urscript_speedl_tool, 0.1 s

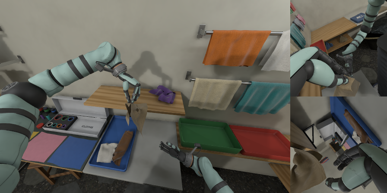R 101 511 288, -68 -70 20, -62 70 36, 28, tips 13 19 104, 18 60 105, 4 59 105. L -56 267 337, -5 91 -40, -100 -1 9, 0, tips 12 -31 105, 18 -42 106, 3 -42 106. Base. Head 9 36. Camera 770, 0 59 81, 100 0 0

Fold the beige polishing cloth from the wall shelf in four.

speedl(in_tool([0.003, 0.007, 0.007, 0.01, 0.16, 0.32]), a=5) # right
rq_move(169) # right
set_thumb([0.000, 0.000, 0.000]) # right
set_index([0.000, 0.000, 0.000]) # right
set_middle([0.000, 0.000, 0.000]) # right
speedl(in_tool([0.023, -0.005, 0.007, 0.00, 0.00, 0.00]), a=5) # left
rq_move(255) # left
set_thumb([0.000, 0.000, 0.000]) # left
set_index([0.000, 0.000, 0.000]) # left
set_middle([0.000, 0.000, 0.000]) # left
set_base([0.000, 0.000, 0.00])
set_head([0.00, 0.00])
